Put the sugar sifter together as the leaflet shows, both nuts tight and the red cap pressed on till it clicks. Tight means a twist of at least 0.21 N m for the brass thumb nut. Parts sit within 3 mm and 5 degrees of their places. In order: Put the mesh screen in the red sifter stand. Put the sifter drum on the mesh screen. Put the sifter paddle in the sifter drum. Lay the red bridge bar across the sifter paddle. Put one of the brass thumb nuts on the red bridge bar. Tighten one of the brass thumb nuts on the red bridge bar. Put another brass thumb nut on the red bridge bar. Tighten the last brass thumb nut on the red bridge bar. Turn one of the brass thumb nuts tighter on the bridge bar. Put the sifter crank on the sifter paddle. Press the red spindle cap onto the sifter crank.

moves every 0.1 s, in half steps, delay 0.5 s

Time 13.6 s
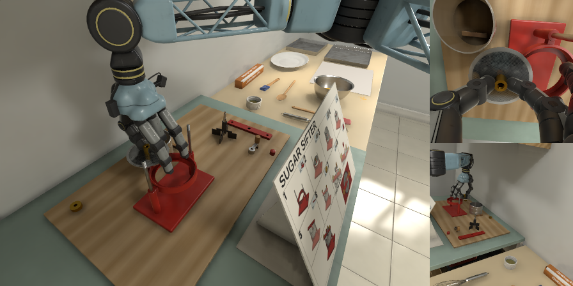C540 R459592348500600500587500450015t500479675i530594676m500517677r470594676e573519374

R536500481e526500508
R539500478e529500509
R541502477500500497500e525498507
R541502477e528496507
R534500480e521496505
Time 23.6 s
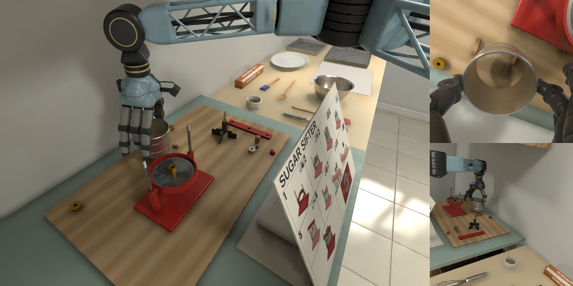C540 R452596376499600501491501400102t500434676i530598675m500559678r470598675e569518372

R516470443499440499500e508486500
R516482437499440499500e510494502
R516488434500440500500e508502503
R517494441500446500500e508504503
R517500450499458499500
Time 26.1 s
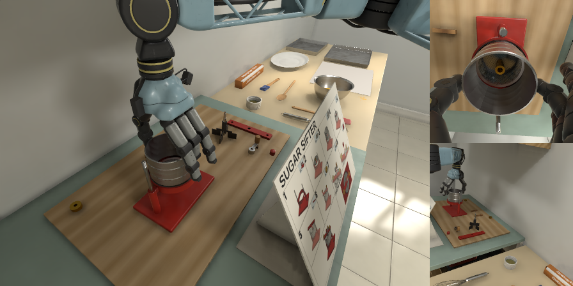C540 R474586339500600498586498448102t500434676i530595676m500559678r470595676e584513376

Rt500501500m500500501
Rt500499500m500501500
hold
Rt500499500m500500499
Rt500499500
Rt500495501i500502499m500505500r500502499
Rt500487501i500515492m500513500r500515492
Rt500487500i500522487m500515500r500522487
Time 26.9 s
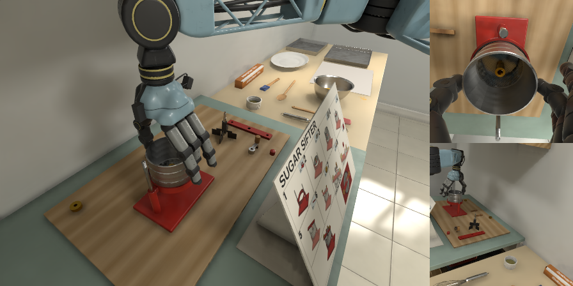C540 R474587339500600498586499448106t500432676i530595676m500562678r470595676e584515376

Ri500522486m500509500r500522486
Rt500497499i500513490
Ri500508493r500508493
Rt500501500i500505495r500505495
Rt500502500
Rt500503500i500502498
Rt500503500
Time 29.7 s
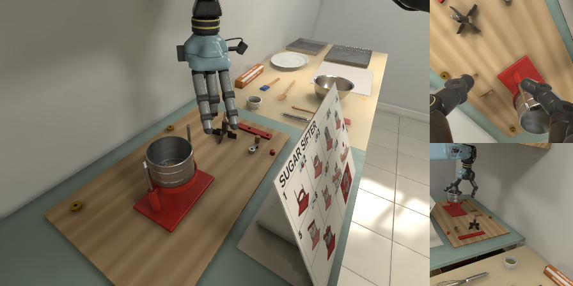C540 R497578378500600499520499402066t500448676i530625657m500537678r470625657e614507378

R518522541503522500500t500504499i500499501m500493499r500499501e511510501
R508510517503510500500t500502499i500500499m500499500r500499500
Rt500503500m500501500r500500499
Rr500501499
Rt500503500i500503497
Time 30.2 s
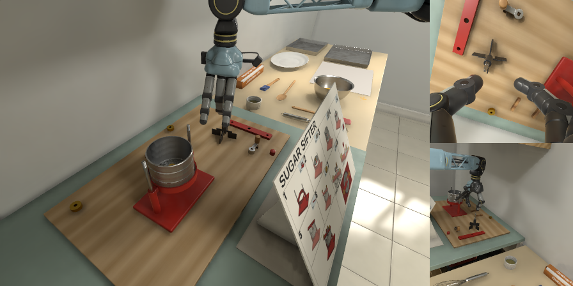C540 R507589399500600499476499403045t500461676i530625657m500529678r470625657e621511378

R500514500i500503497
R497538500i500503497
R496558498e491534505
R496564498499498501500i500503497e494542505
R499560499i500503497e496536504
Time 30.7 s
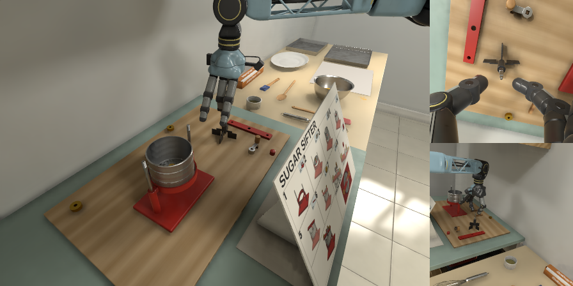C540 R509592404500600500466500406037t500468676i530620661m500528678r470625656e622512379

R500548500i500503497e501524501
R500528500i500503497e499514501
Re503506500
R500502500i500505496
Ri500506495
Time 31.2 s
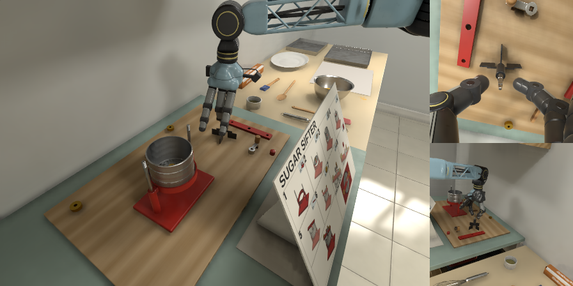C540 R508604404500600500467500406036t500469676i530618663m500528678r470625657e621520380

hold
Rt500503500i500507494m500497500
Rt500505500m500495500
Rt500505500
Rt500505500m500495500
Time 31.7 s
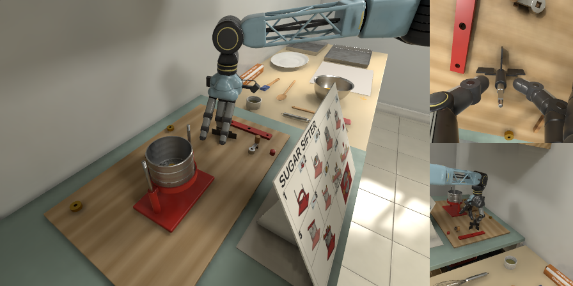C540 R508609404500600500467500406036t500469676i530616665m500528678r470625657e621522380

Rt500505500m500495500
Rt500505500m500495500
Rt500505500m500495500
Rt500505500m500495500
Rt500505500m500495500
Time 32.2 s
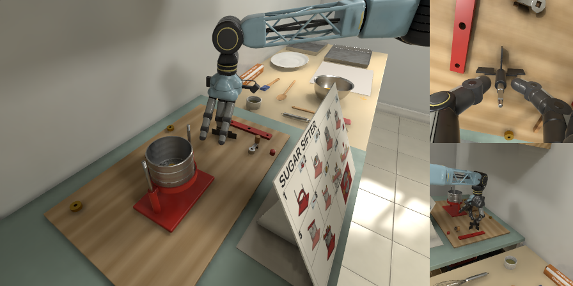C540 R508609404500600500467500406029t500473676i530624658m500524678r470625657e620522380

Rt500502499m500496499
Rt500507497i500497503m500488495r500495504
Rt500512495i500493506m500481491r500493506
Rt500514494i500491508m500479490r500493506
Ri500492506m500479491r500492506
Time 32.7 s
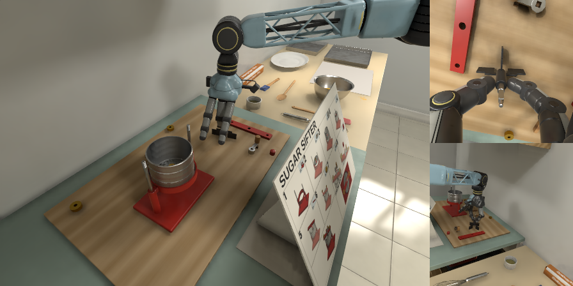C540 R508609404500600500467500406015t500479676i530625657m500518678r470625657e621522380

Rt500514495i500492506r500492506
Ri500493505r500492506
Rr500492505
R500488500r500492505
R500466500i500501499r500492505
R490442507r500492505e493472498
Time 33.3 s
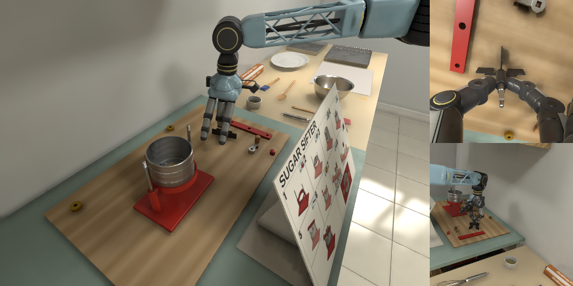C540 R508609404500600500467500406012t500481675i530616665m500516677r470617663e620522380

R474426516e475470499
R454422517500494500500e453468499
R439428510500486497500e438468497
R428434495500470500500e429474496
R425442476500454500500e431480495
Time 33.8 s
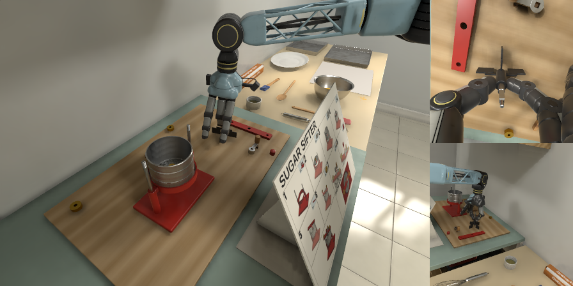C540 R508606404500600500467500406012t500481675i530605672m500516678r470605672e621519380

R429448457500442500500e435482494
R434454441500438500500e442482493
R438460432500438500500e449486492
R444462426500440500500e452490492
R450466421500440500500e459486491
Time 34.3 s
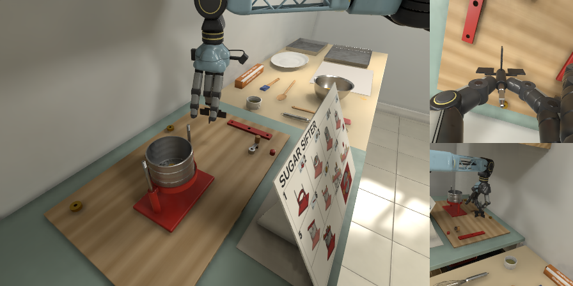C540 R496588406500600499478499402012t500481675i530603674m500516678r470599675e608512379

R456468416500440500500e462486491
R463470412499440499500e465490491
R469474409499440499500e466496493
R477478405497444500500e472494493
R485482403497452500500e478492493
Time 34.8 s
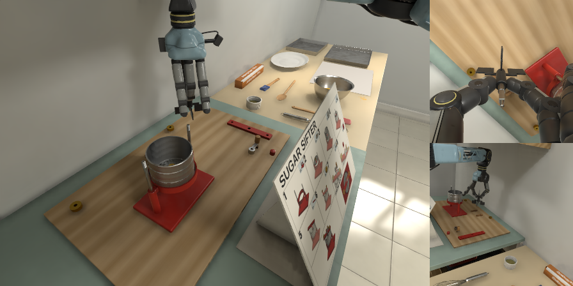C540 R478575389501600499537499407012t500481675i530603674m500516678r470599675e591507377

R495486402500466500500e485494495
R502492401e488492495
R510498410e494492497
R514500423e494492497
R511500447
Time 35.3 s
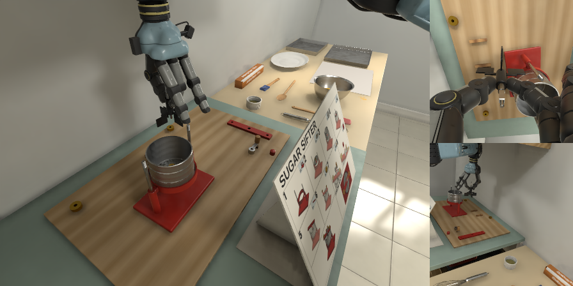C540 R469568365501600499580498440012t500481675i530603674m500516678r470599675e583504375

R505500476
R502500496497500500500
hold
hold
R509500495499498499500
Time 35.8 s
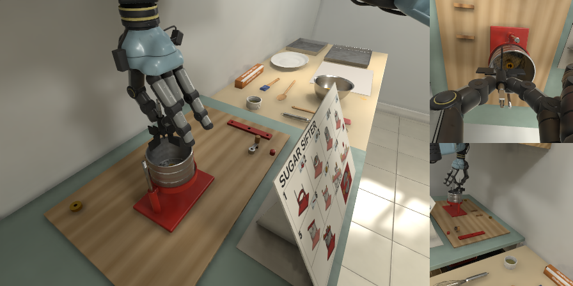C540 R471567344501600500586499449012t500481675i530603674m500516678r470599675e582502374

R519504491496494498500
R516514494
R506524497e504516504
R499536499e498522504
R499542499e496526504
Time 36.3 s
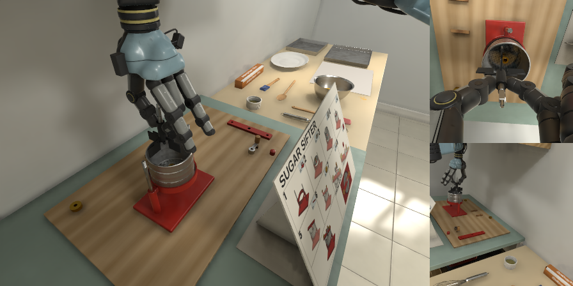C540 R471567341501600499586498449012t500481675i530603674m500516678r470599675e582502374

R501544499e498524504
R500546497e498526504
R500546500e497522503
R500542500e497524503
R500536500
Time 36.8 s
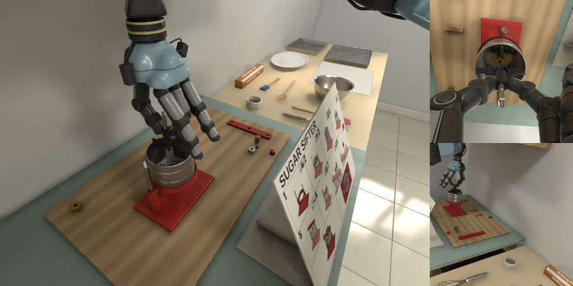C540 R474573340502600498587497451012t500481675i530603674m500516678r470599675e583507375

R501530499
R501518499
hold
R500502500
hold
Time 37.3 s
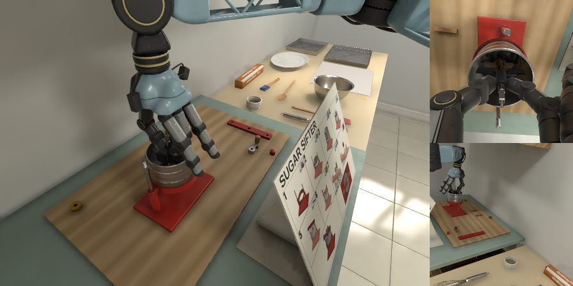C540 R474584339502600497587497451012t500481675i530603674m500516678r470599675e583513376

Rt500510496i500504498m500484493
Rt500503499i500502499m500494498
Rt500499500i500499500m500500501
Ri500498501m500501500
Rt500499500
Rt500499500i500497502m500500499
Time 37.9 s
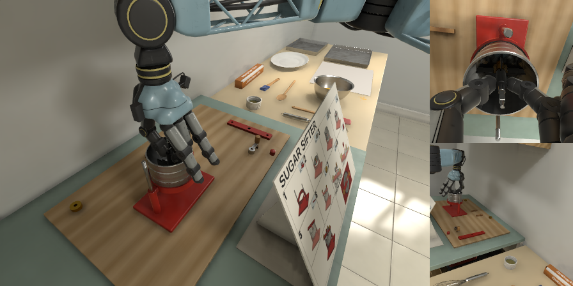C540 R474587339502600497587497451012t500481675i530603674m500516678r470599675e583514376

Rt500497500i500501500m500503500r500503498
Rt500496500i500502499m500504500
Ri500504498
Rt500499500
hold
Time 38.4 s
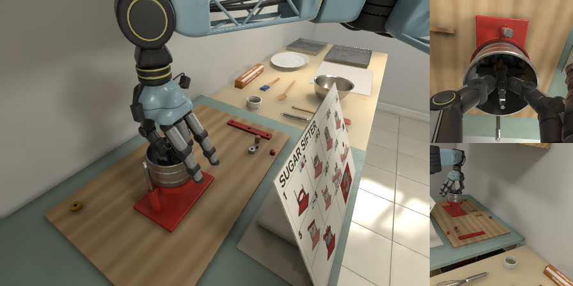C540 R474588339502600497587497451016t500479676i530603673m500519678r470599675e583514376

Rm500503500
hold
hold
hold
R500480500
R500460500e500480497
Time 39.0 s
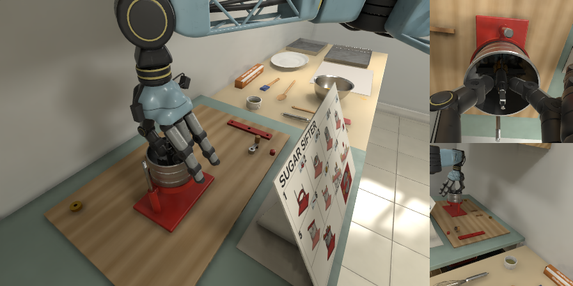C540 R474588339502600497587497451022t500476676i530604673m500521677r470602673e583514376

R501444499i500504497r500503498e499474496
R501442499i500508495m500500501r500513492e502472496
R500446500t500499500i500515489r500516489e502474496
R500458500i500514490m500499500r500516489e499478496
R499476501i500509493r500511491e497488497
Ri500512490r500507494
hold
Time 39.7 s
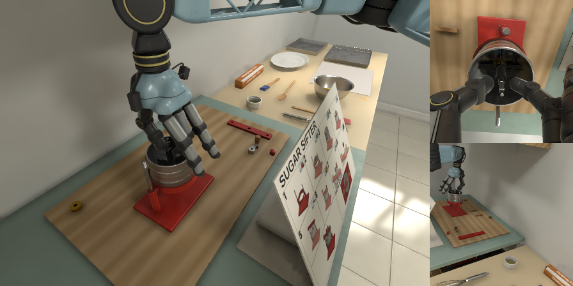C540 R474581339502600498587497451024t500476676i530604673m500523678r470602673e583510376

Rr500502498
Ri500503497
Rt500490504i500502498m500510503
Rt500471507i500503497m500531506
Rt500447504m500547504
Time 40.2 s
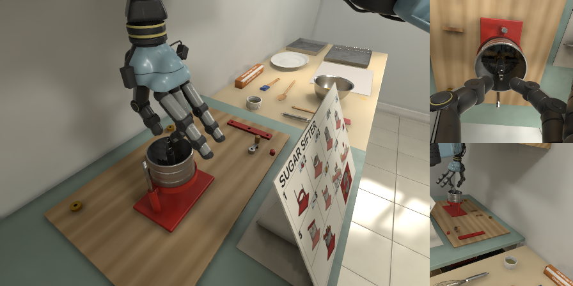C540 R474571339502600497587497451024t500475676i530615665m500523678r470622659e583506375

Rt500442497m500555497
Rt500459495m500540494
Rt500479495
Rt500488496
hold
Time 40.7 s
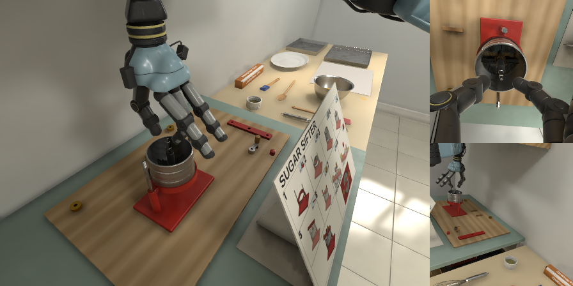C540 R474572339502600497587497451059t500459681i530619662m500542683r470624657e583506375

R503500503t500499498i500506495m500499499
R515508516500506500500t500505500m500495500
R528518534500514500500t500509500m500492500
R539524549501524501500t500510499m500491500e552512513
R544524555501532501500t500510499m500490500e557514513
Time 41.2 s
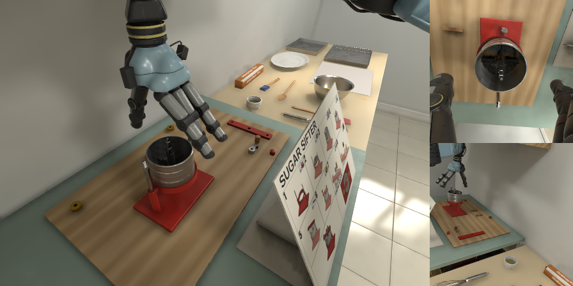C540 R474572339502600497587497451152t500410678i530619662m500590678r470624657e583506375

R547526558500538500500t500508499m500490500e558508510
R545526556500538500500t500507500m500489500e556510509
R545528556500538500500t500506500m500489500e555510507
R545528556500538500500t500507500m500489500e554510506
R547526558503538500500t500507500m500489500e555510504
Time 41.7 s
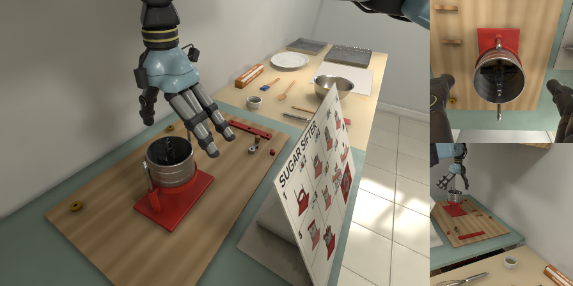C540 R480575347501600498580498440139t500418677i530624658m500580678r470624657e593507377

R545526556503536500500t500508500m500489500
R545526556501536499500t500508500m500489500
R545526556500538500500t500508500m500489500e547510501
R545526556501538501500t500509500m500488495e551512500
R545528556501536501500t500509499m500488489e547510498
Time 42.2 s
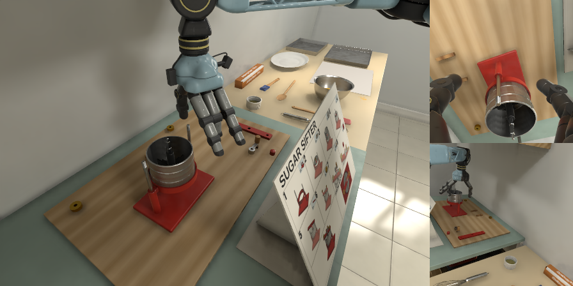C540 R492583362500600497554498416112t500428676i530624658m500563678r470624657e608510379

R544526555501536499500t500509499m500489485e541508498
R544526555501538499500t500509500m500490487e541510498
R545528556501538499500t500509499m500496493e538512498
R548528556500538500500t500510494m500496497e540512496
R545526556501536501500t500511488e541510495
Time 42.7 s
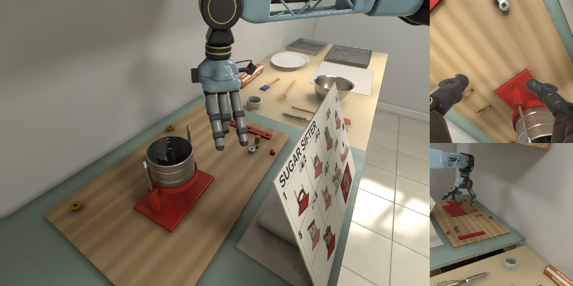C540 R503589375500600498526498403086t500438676i530624658m500547677r470624657e619512379

R545526556503536500500t500511484e538510495
R545526556501538499500t500511487e529510496
R544526555501538499500t500506498m500496498r500499501e529512496
R544526555501536499500t500496504m500500499r500501500e529514496
R544526555501536499500t500497500m500501500
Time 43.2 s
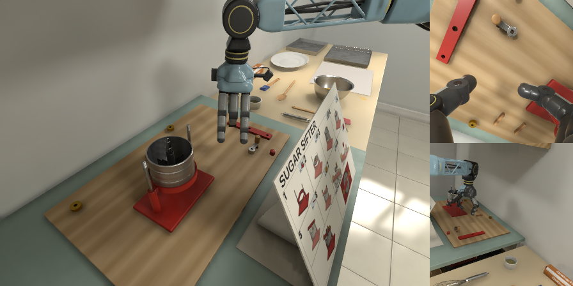C540 R515596390500600499491499400059t500451674i530624658m500533661r470624657e629515378

R540524550500528500500t500501497
R535520541501518501500t500502498m500499500e519512497
R523512525503508500500t500504499i500498501m500493498r500496503
R508504509t500500499i500501499m500500501r500499500
Rm500501500
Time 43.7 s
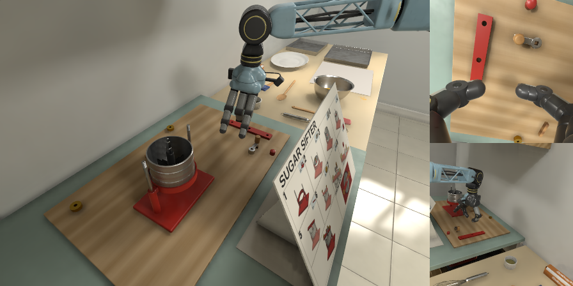C540 R526603405500600500458500409042t500464661i530624658m500530659r470624657e638518377

R499498499500500500500t500501499i500505496m500504501r500503498
R500504500
R497520500i500501498
R494538497r500499501e494520503
R494550497e488534505
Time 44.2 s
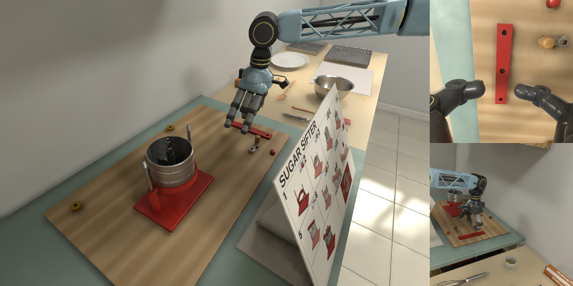C540 R534608414500600500445500417041t500465659i530621660m500529660r470622658e642520376

R496556498e490532504
R499554501500500500500i500500501e490530504
R500550500e497532503
R500538500i500500501
R500530497
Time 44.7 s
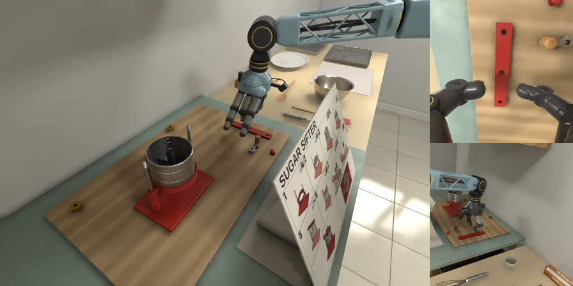C540 R533613414500600500445500417042t500466658i530624657m500531660r470625657e641524377

R500512500
Ri500501499
hold
hold
Rt500504500m500497501
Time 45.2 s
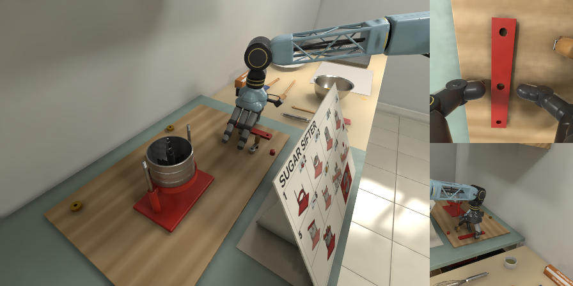C540 R533625414500600500445500417042t500466658i530625657m500532660r470625657e639530377

Rt500506500m500496501
hold
Rm500496501
Rt500503501m500496501
Rm500496501
Rt500503501m500496501
Rt500503500m500496500
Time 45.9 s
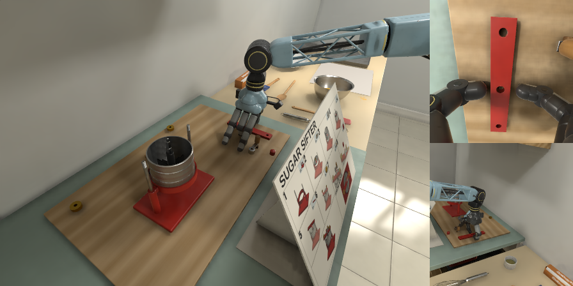C540 R532626414500600500445500417036t500469657i530623658m500529659r470625657e639530377

Rt500503500m500495500
Rt500503500m500500501
Rt500500499m500498499
Rt500505498i500498501m500491496r500497503
Rt500509495i500494505m500484492r500493506
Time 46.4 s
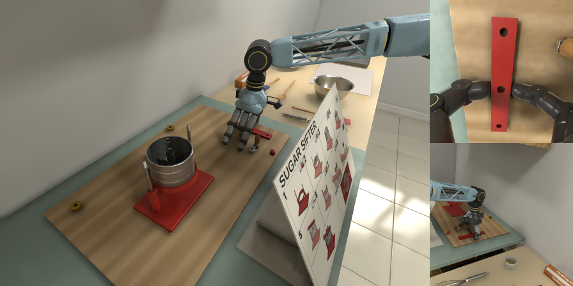C540 R533626414500600500445500417028t500473658i530623658m500524660r470625657e639530377

Rt500510496i500492507m500483492r500491508
Rt500511495i500491507m500483492r500492506
Rt500512495i500490507r500492507
Ri500491507r500490507
Rm500483492r500491506
hold
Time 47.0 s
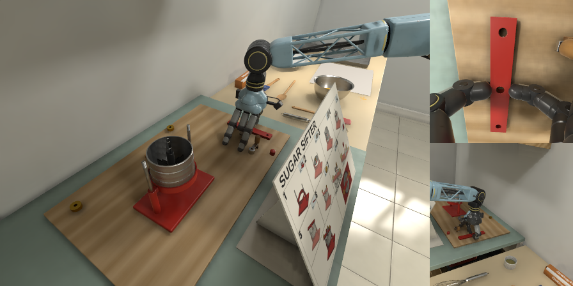C540 R532626414500600500445500417022t500475657i530620661m500520658r470621660e639530377

R501506501t500511495i500491506e496508501
Re501528499
R501506501504500496500r500492505e503542497
Re500540497
Ri500492505r500492505e499530499
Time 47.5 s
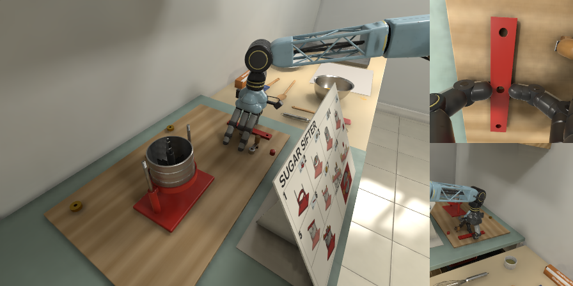C540 R532626413498600498445497417021t500475657i530616665m500520659r470615665e640531377

hold
hold
hold
R504488502e499488501
R503468500509502495500e501476501
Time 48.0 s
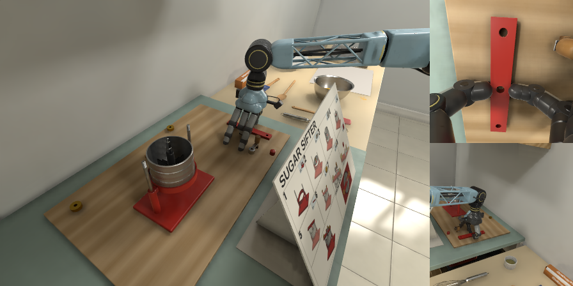C540 R532626413498600497445497416021t500475657i530614666m500520659r470613666e641540376

R499448496509508495500i500492505r500492505e496462504
R489434485504516496500i500492505r500492505e493460504
R473420467504530496500i500492504r500492505e486454505
R458416444506544497500e471448510
R446422425504550496500e457450509
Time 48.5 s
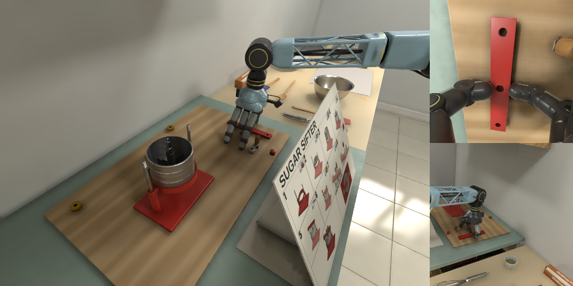C540 R533623414499600499445499417021t500476657i530608670m500520659r470607670e642539376

R440428419504552496500i500496502r500499500e449454509
R438438416503552494500e433458509
R435442413502552496500e429462508
R434444412502552496500r500498501e422464506
R437444412502552496500e419464503
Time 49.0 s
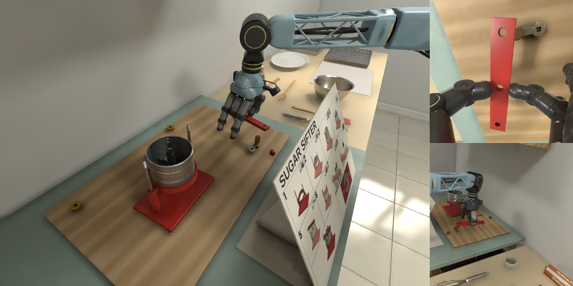C540 R525604403503600504422505437021t500476658i530598675m500520660r470598675e636527378

R435444410500552494500e415458498
R435446410500552494500e415462496
R435452407499552496500e413468493
R436458405499552496500e416470490
R434470403497552494500e413476487
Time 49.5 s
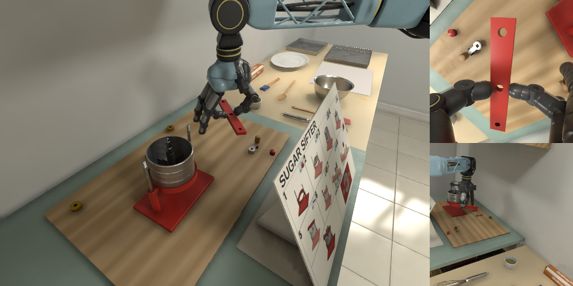C540 R508588380509599505402510481021t500476658i530595676m500520660r470596676e618516379

R436480402496550496500e413482484
R438496402497544497500e421492485
R443506406499536499500e426498483
R452512422497522500500e438506485
R466512442e455508489
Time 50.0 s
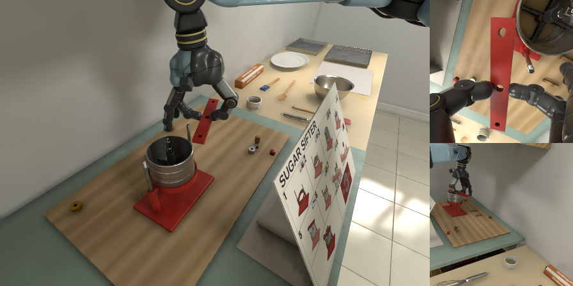C540 R491576355515599500405514528021t500476658i530595676m500520659r470596676e595507377

R483508469e476508495
hold
R500500500
hold
hold
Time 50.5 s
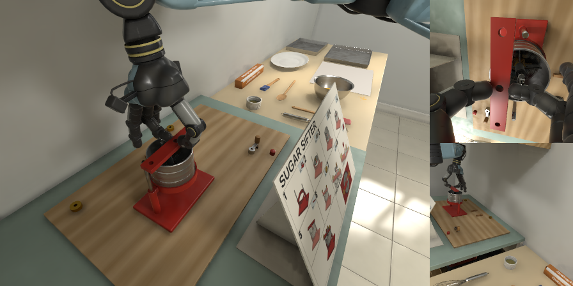C540 R478577335516599494416517552021t500476658i530595676m500520659r470596676e579506374

hold
hold
R493490517499498499500
R487482533496498498500
R484480539496500498500e493500498
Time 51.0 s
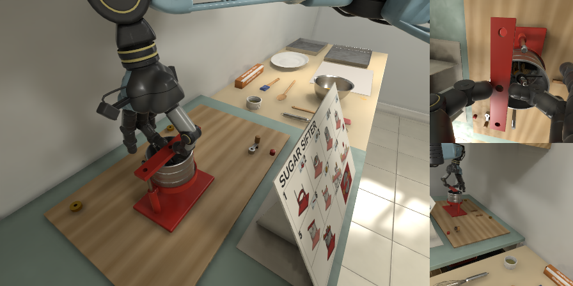C540 R477578332516599494416517552021t500476658i530595677m500520659r470596676e576507373

R487484533496500498500e494506500
R491498519
R497512508
R500524500500500500500
R501528499
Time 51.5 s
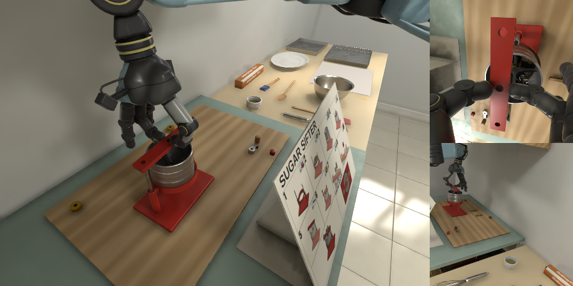C540 R475575338517598492416519551021t500476658i530595677m500520659r470596676e575507373

R500530500e500518503
R500528500e500520503
R500524500e500518503
R500520500
hold
